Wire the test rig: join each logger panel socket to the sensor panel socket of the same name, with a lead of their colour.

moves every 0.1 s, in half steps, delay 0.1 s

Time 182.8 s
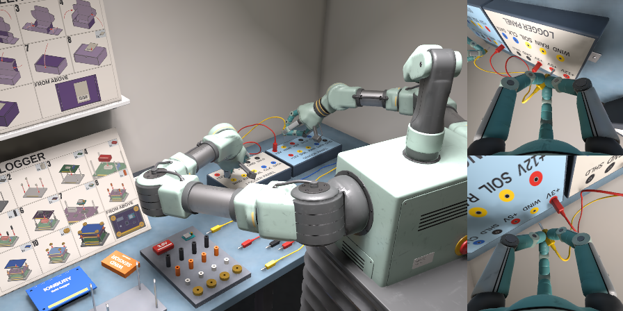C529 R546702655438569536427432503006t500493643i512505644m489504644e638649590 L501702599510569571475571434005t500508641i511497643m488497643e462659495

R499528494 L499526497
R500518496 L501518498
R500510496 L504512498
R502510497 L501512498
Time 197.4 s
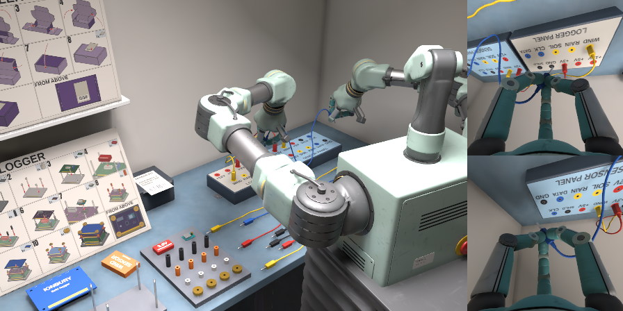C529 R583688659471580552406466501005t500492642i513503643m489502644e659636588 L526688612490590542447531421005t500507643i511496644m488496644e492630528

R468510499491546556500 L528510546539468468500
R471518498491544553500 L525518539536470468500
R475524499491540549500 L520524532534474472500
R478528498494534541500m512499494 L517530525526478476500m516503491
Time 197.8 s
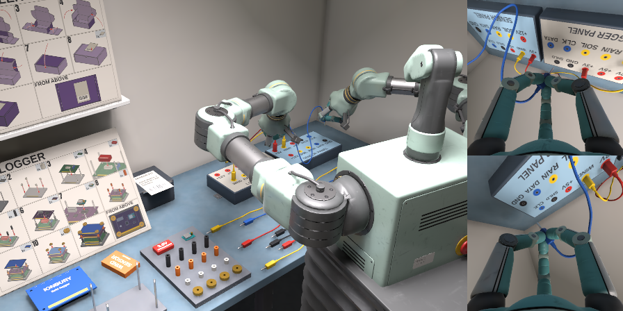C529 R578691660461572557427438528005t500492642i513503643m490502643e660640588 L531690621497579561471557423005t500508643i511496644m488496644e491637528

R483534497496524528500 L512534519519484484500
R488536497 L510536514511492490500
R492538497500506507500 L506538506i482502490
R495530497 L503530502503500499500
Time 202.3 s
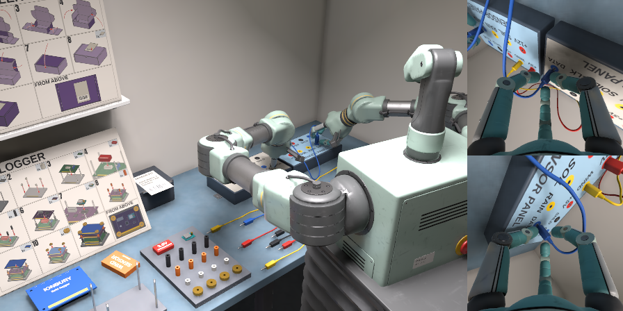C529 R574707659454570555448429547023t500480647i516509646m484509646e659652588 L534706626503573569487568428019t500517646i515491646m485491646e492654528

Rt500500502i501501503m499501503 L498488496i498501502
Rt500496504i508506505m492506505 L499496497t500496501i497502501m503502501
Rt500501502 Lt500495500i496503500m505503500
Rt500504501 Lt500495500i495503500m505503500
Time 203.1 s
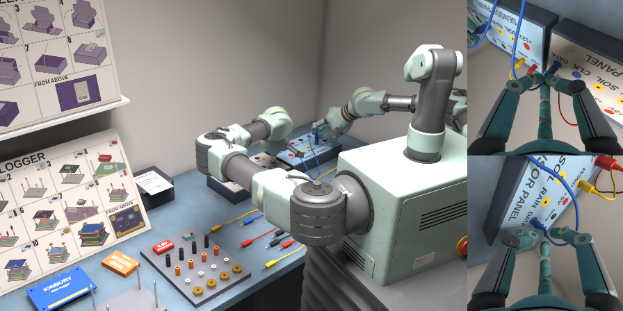C529 R574705659453571553448430549014t500489647i515509646m485509646e659650588 L534704626504573569489568428003t500508647i509495648m491495648e491653527

Rt500504498i492495497m508495497 Lt500500499i497502498m508504498
Ri496498499m504498499 Lt500492496i489507493m511507493
Lt500491496i488507493m511506493
Ri499499499m502499499
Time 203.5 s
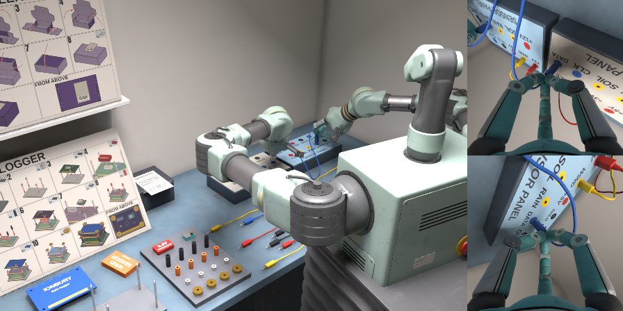C529 R574705659453571553448430549002t500494645i508505644m491505644e659650588 L533704626504573569489569428001t500508647i509496649m493496649e491653527

Rt500502499i498499499
hold
hold
hold
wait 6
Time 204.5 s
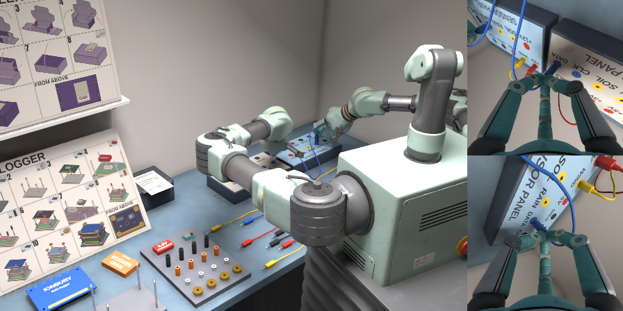C529 R574705659453571553448430549001t500494645i508505644m492505644e659650588 L533704626504573568489568428000t500506647i508495649m492495649e491653527

hold
hold
hold
hold
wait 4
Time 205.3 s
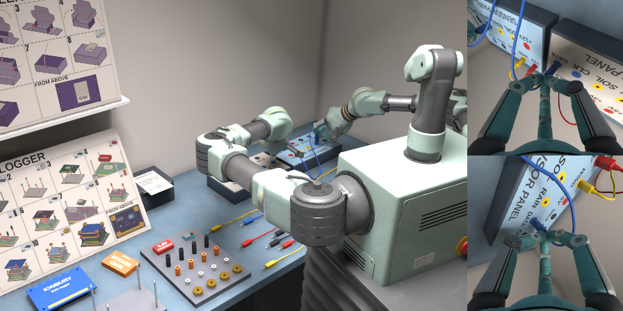C529 R574705659453571553448430549001t500494645i508505644m492505644e659650588 L533704626504573568489568428000t500506647i507495649m493495648e491653527

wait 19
R498500499 L500502500
R498502499 L500506500
R499512497 L499514497
R501522494 L499524494
R504532493 L498536492e503518499
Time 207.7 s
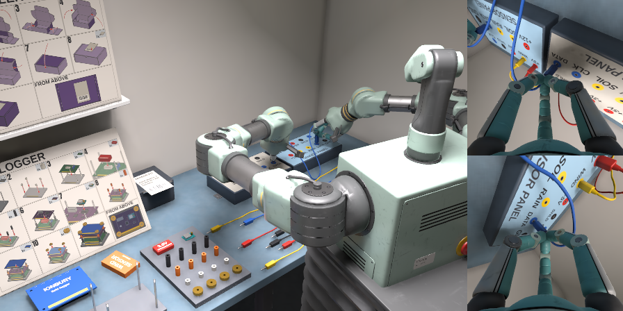C529 R574705659453571553448429548001t500494644i508505644m492505644e659651588 L533704626504573569489569428000t500506647i507495649m493495649e491653527

R504534493 L498544492
R504540493 L497546493
R503540495i498497499 L497548493
R502534497t500501500 L496548495
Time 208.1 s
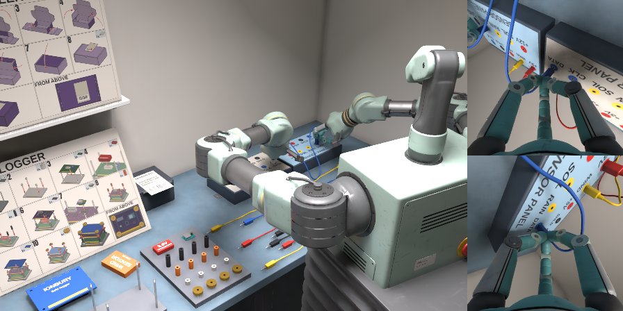C529 R575709658452570554449428548004t500495644i508508644m490508644e659654587 L534707624504571570488570430000t500502645i506492649m492493649e490656526

hold
hold
hold
hold
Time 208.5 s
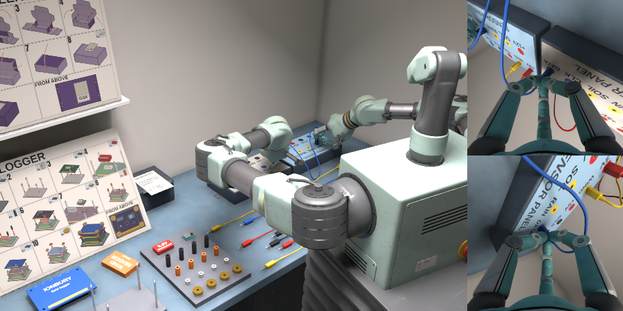C529 R575710658452569554449428547007t500496644i510510645m490512645e659655587 L534708624504571571489571430000t500502645i506491649m492492649e490657526

hold
Rt500501500i495498498m506495498
Rt500499501i499500500m501501500
R497490498t500499501
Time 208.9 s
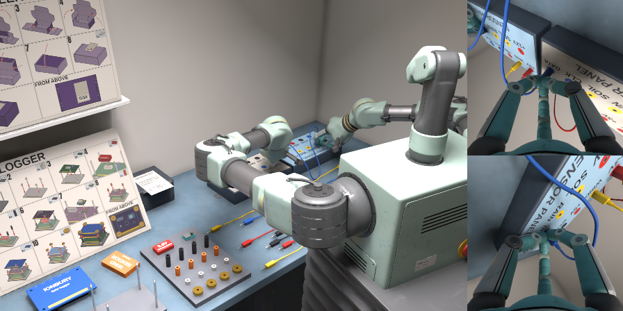C529 R576713658453571553448429548003t500495645i510505645m489504645e659656587 L534708624504571571489571430000t500502645i507491649m492492649e490657526

R496478495t500499500
R496474495t500497500i500501500m501501500
Rt500492501i503502501m499503501
Rt500489501i505503501m497504501
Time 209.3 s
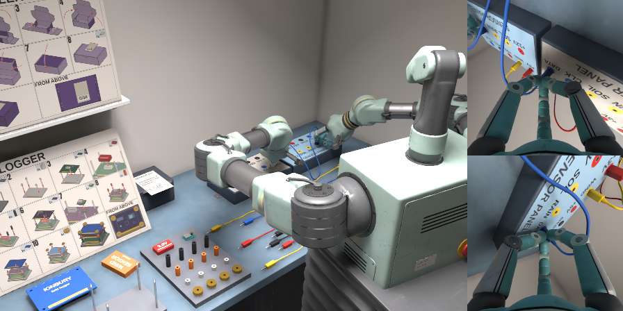C529 R576710657453571553448429549005t500493645i510506645m487505645e660654587 L534708624504571571489571430000t500502645i507491649m492492649e490657526

Rt500490501i505503501m497504501
Rt500494501m497505501
R499498502
R498490503m499504501
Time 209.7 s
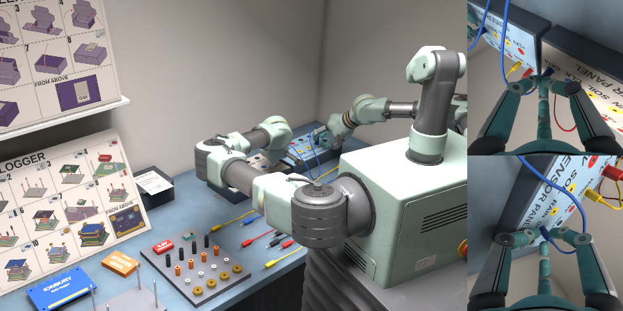C529 R575710657453571553448429548019t500482646i515508646m484508646e660654587 L534708624504571571489571430000t500502645i507491649m492492649e490657526

R497480505
R494474510m500501501
R492474514m501499500
R493480512
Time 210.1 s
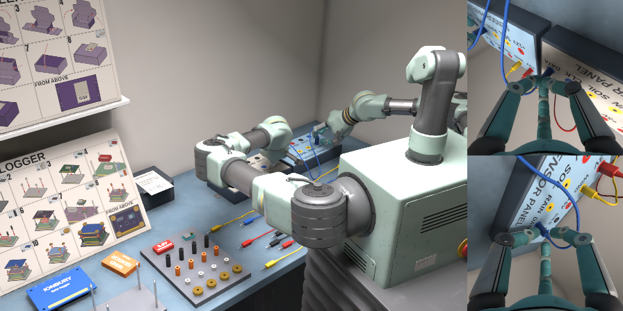C529 R575707658453571553448429548021t500482647i515509646m484511647e659653587 L534708624504571571489571430000t500502645i507491649m492492649e490657526

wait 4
Rm500499500
R499502502
R499504506
R499506506
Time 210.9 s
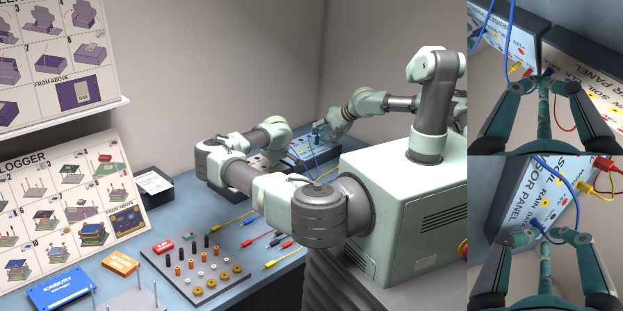C529 R574705659453571553448429548020t500482647i515509646m484509647e658651588 L533708624504571571489571430000t500502645i507491649m492492649e490657526

hold
hold
hold
R499500502t500498500i502502501m498501500 L497522505i489510493
L499510509t500501500i493508495m508508495
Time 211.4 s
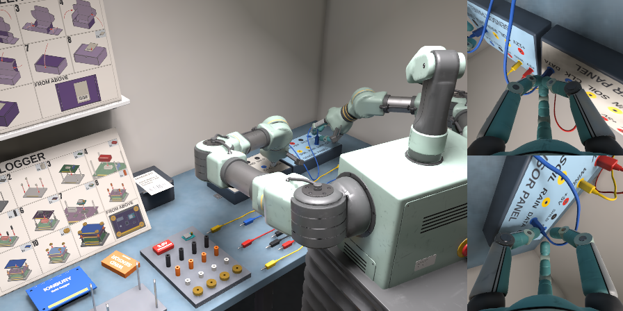C529 R574705659453571553448429548020t500482647i515509646m484509647e658652588 L534708624504571571489571430000t500502645i507491649m492492649e490657526

R499498502 L498500511t500510501i502503497m499503497
Ri502501500 L498494511t500516501i510498498m492497498
L499492506t500517501i511495499m490494499
R500488496 L499482502i512494501m488493501
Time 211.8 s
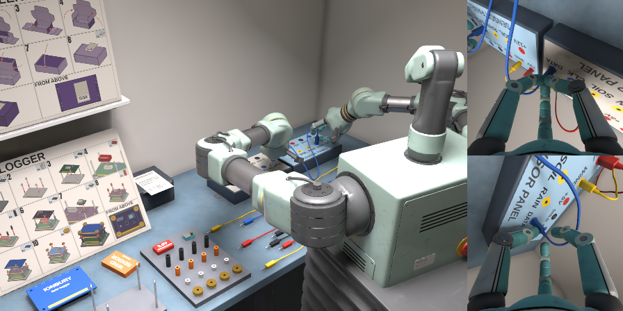C529 R574706660453571553448430549024t500480647i517510647m483510647e658652588 L533708625504572569489569428004t500510646i509495646m491496646e491655527

R501464491 L499458490t500505500i507496500m494496500
R500440488500496496500 L494436482496502502500t500501500i502499500m498499500
R501426484498486480500 L486424470484506507500
R501426479497476463500e466434509 L478426456470512514500e498452503
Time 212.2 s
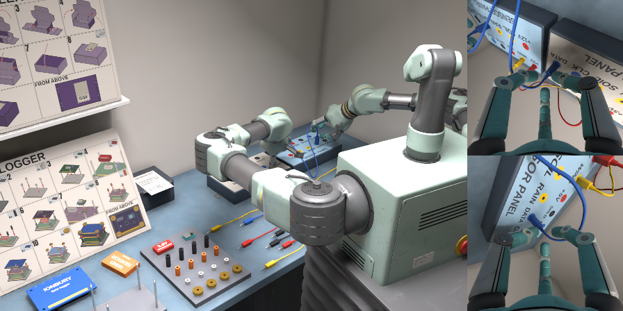C529 R574702660453571552448430548025t500480647i518510647m483510647e659649588 L533703625504573568488568428027t500521646i519489646m482489646e490652527

R501434472496466450500e466452509 L466436437458518521500i499500500e500412500
R504448467495460440500e440434510 L458450420451524526500e500436500
R505464458492454434500e429438508 L447462403444526529500e498406492
R508478453493452428500 L443480387439528530500
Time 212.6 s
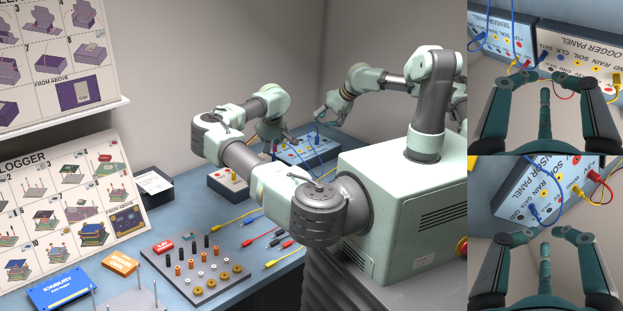C529 R575690655467585542420451535025t500480647i518511647m483510647e651635589 L527691614499588548472546416026t500521647i518489646m482489646e488636526

R507494448493450425500 L433496376438528532500
R509512444492448422500 L431512368435528533500
R510530445492446422500 L430530367434528534500
R511542448492448422500 L429542369434530534500
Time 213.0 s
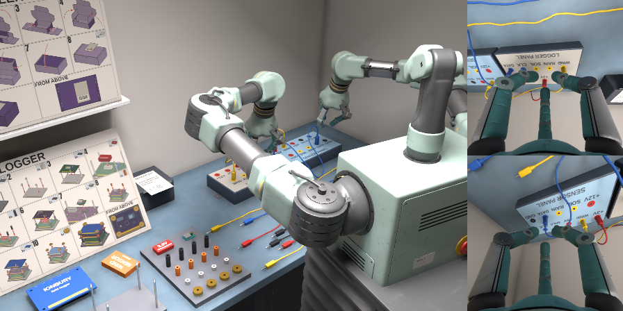C529 R577690647493594533401488512025t500480647i518511647m483510647e642630590 L517691595489598518454511412026t500521647i518489646m482489646e487627523

R512556451492448422500 L433556376434528534500
R511564455493450425500 L437564385437528534500
R510572461492452429500 L446572401439526533500
R510576469493456435500 L456574416443524531500
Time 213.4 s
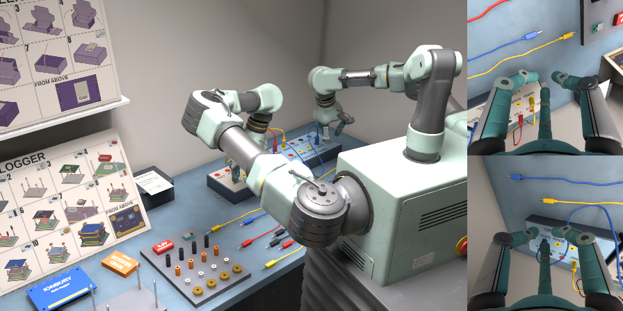C529 R580699639527591532408534480025t500480647i518511647m483510647e627631589 L505699572470594484442469425026t500521647i518489646m482490646e487626523

R510576476494460442500 L466572437450522528500
R511570483496466450500 L475566454457520523500
R508548491498478468500 L485546472473512514500
R504524493501490484500 L493524484
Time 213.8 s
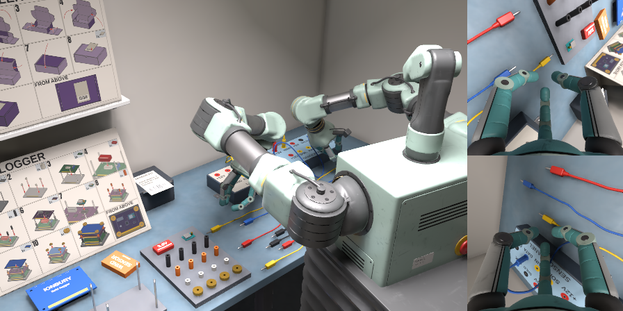C529 R583713635551577539437564456025t500480647i518511647m483510647e613642588 L497713559449577461441436451026t500521647i518489646m482490646e493635529

R502504497
hold
L500498496502500501500
L499498497
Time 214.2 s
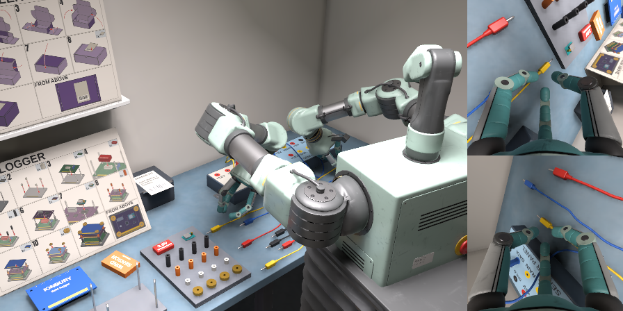C529 R583715635553574541441567455025t500480647i518511647m483510647e613643587 L496715558448575459441434454026t500521647i518489646m482490646e494636529

hold
L501498498500500500500
L501496498
R501494494
R503492492
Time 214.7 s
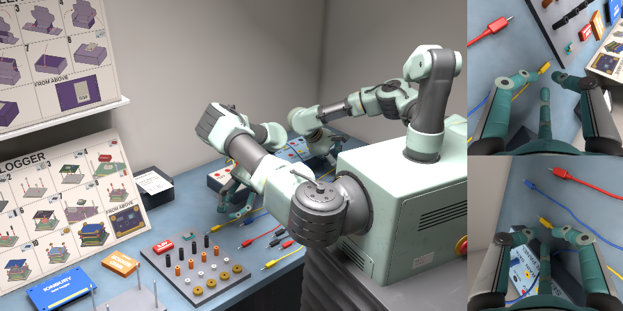C529 R583715635553574540441567455025t500480647i518511647m483510647e613643587 L496715558448575459441434454026t500521647i518489646m482489646e494636529

hold
hold
hold
R530508512 L479510477
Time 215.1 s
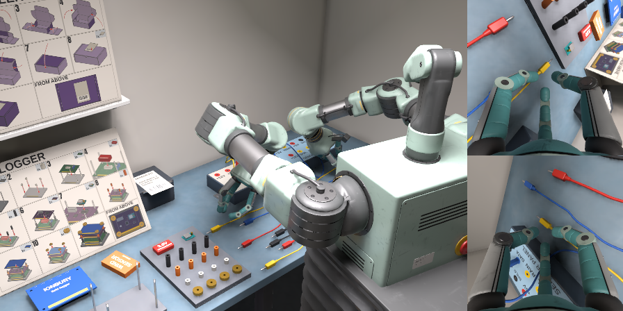C529 R583715634553574540441567455025t500480647i518511647m483510647e613642587 L496715558448575459441434454026t500521647i518489646m482490646e494636529

R555520525 L460522461
R558536524 L457536459
R532540513 L474538477
R510534504 L492536490
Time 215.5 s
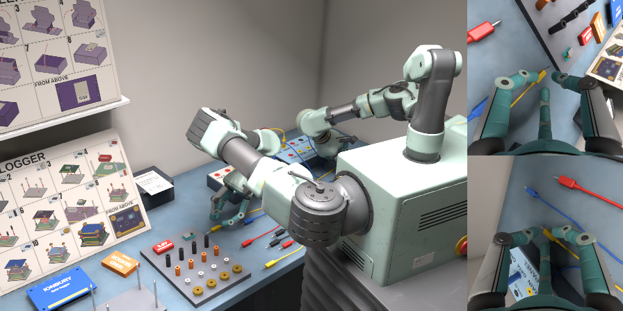C529 R591719638553575540441567455025t500480647i518511647m483510647e619644589 L491719553448575459441434454026t500521647i518489646m482490646e489637526

R503526499 L498526496
R497516498 L503518499
R494512499t500505500i496498500m504498500 L504512500t500496500i497501501m502501501
R494510499t500506500m505499500 L504512500t500495500m503500501
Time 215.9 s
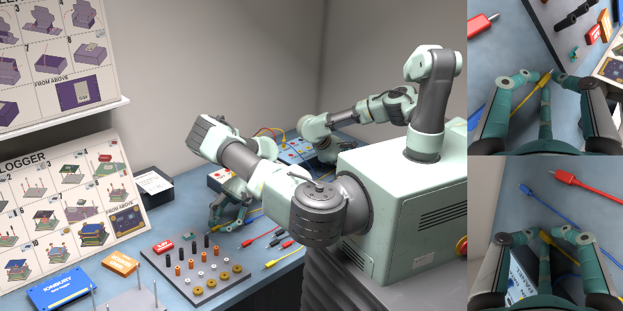C529 R591723638553574541441567455024t500480647i518508646m483508646e618648589 L490724552448575459441434454024t500521647i518492645m482492645e488642526

Ri496500501m505499501 Lt500495500i496499501
Rt500506500i496500501m505500501 Lt500495500i496498501m504498501
Rt500506500i496501501m504500501 Lt500495500i496498501m504498501
Rt500506500i500504501m500503501 Lt500495500i496498501
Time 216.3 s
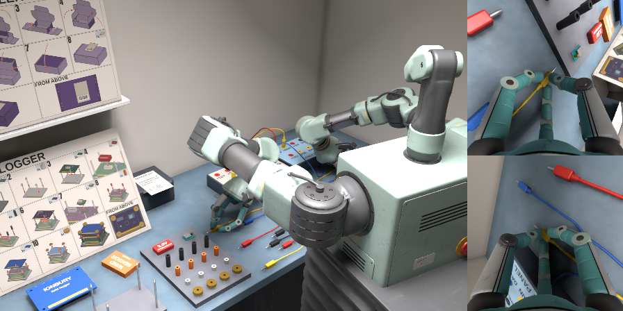C529 R590724638553574541441567455010t500488647i514504646m489504647e617650588 L491725553448575459441434454012t500514647i513497645m486497645e489643527

Rt500502499i497503500m503501500 Lt500500499i500495502m504498502
Rt500507496i490498496m510497496 Lt500495497i495498498m505498498
Rt500512494i484495493m516494492 L499504494t500490495i489502495m511502495
Rt500514492i481493490m519492489 Lt500487494i484505491m515504491
R502500497t500513493 L500500496
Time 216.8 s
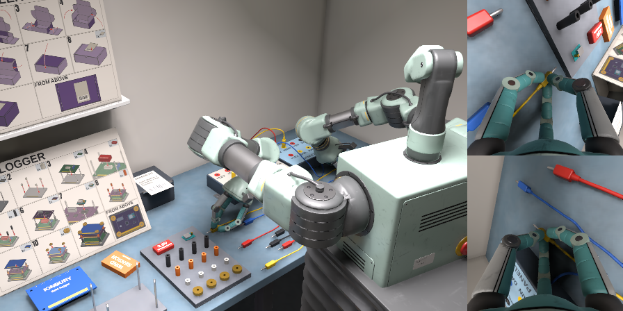C529 R590724639553574541441567455007t500490646i513504646m490503646e617650588 L491725553447575459441434454008t500512646i512498645m488497645e489643527

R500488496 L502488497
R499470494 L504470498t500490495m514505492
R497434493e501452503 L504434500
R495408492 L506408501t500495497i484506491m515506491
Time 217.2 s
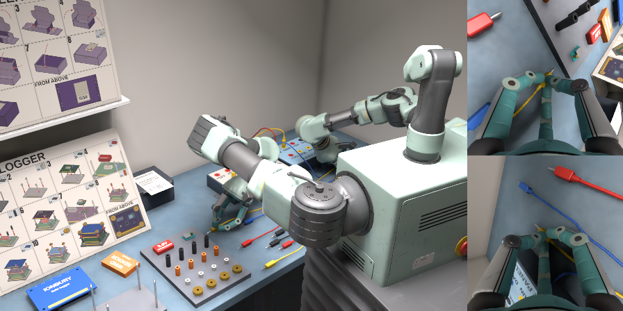C529 R590723638553574540441567455004t500495644i512504646m490503646e617649588 L491723553448575459441434454005t500507644i511497645m489497645e489641526

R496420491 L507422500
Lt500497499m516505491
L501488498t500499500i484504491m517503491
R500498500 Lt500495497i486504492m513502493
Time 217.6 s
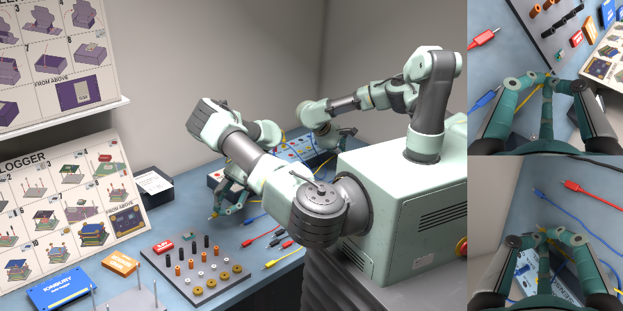C529 R590711637553574541441567455003t500495644i512504646m490503647e619639589 L492711553448575460441434454001t500505643i510499644m490499644e489631526

hold
hold
hold
Lt500495498
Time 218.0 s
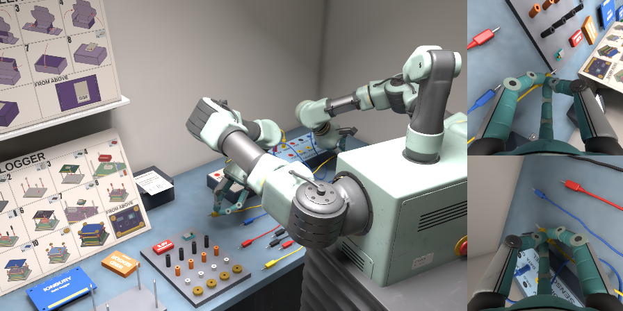C529 R589711638553574540441567455003t500495644i512504646m490503647e618639589 L491711553448575459441434454001t500505642i510498644m490499644e489631526

L502498497
L501498498t500501501i493500497m506499498
Lt500505502i498497500m501496500
Lt500505502
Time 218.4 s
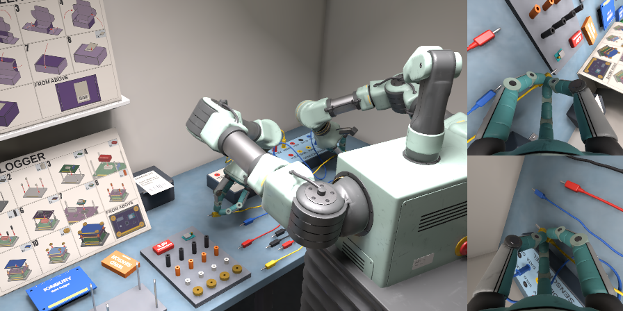C529 R589711638553574540441567455003t500495644i512504646m490503647e619639589 L492711553448575459441434454001t500504643i510498644m490498644e489631526

Lm502498500
Lt500499500i496501498m504501499
Lt500494497i490505494m510505495
Lt500491495i486507492m514507492
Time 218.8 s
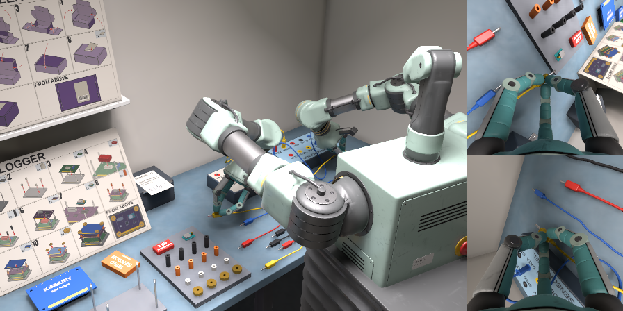C529 R589711638553574540441567455003t500495644i512504646m490503647e618639589 L492711553448575459441434454004t500508644i510496645m489495645e489631526

hold
Lt500499500i492502497m507502497
Lt500504502i498498500m502498500
hold
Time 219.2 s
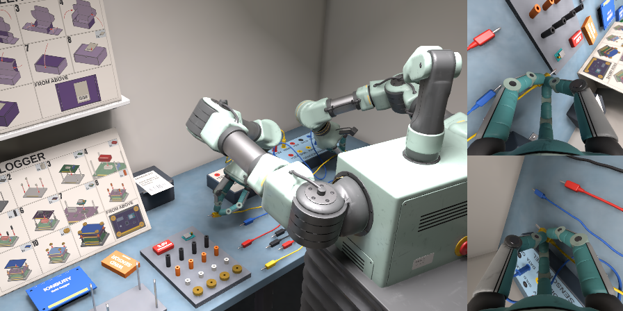C529 R589711638553574540441567455003t500495644i512504646m490503647e618639589 L492711553448575459441434454002t500506644i510497645m490497645e489631526

hold
Lt500498499i495502497m505501497
Lt500493496i489506493m511505493
Lt500491495i486507491m514507491
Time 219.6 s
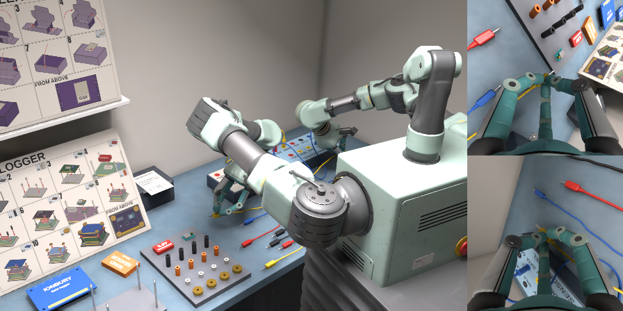C529 R589711638553574540441567455003t500495644i512504646m490503647e618639589 L492711553448575459441434454005t500509645i510495645m490495645e489631526

hold
Lt500500501i494501497m505501498
Lt500504502i498498499m501498500
Li498498500
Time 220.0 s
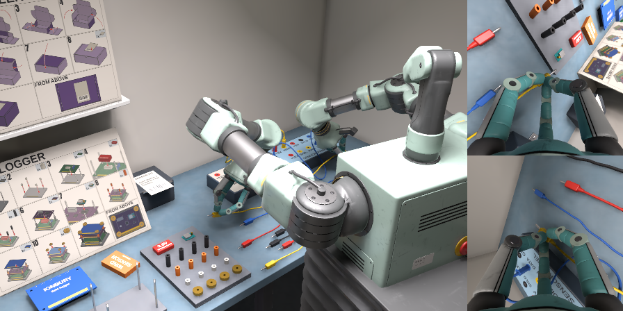C529 R589711638553574540441567455003t500495644i512504646m490503647e618639589 L492711553448575459441434454002t500505643i510497645m490497644e489631526

hold
Lt500499499i495501498m505501498
Lt500493497i489505494m510505495
Lt500491495i486507491m514507492
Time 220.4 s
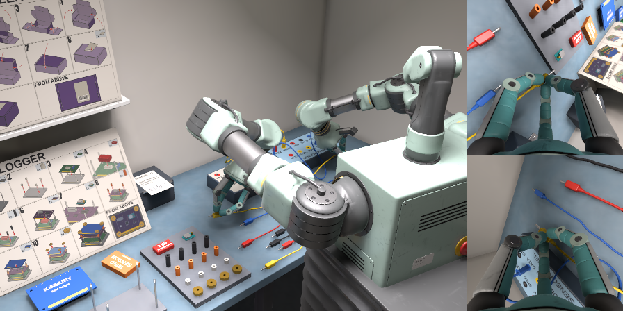C529 R589711638553574540441567455003t500495644i512504646m490503647e618639589 L492711553448575459441434454005t500509645i510495645m490495645e489631526

Li486507491
Lt500497499i490504494m510503495
Lt500504502i498499499m501497500
hold
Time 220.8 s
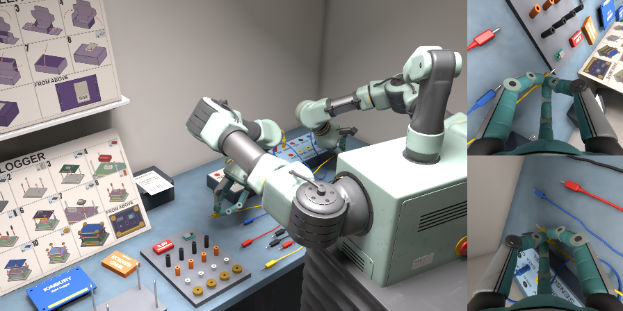C529 R589711638553574540441567455003t500495644i512504646m490503647e618639589 L492711553448575459441434454002t500505643i510496645m490497645e489631526

hold
Lt500499500i495502498m505501498
Lt500494497i490505494m511505494
Lt500491495i486507491m514507491
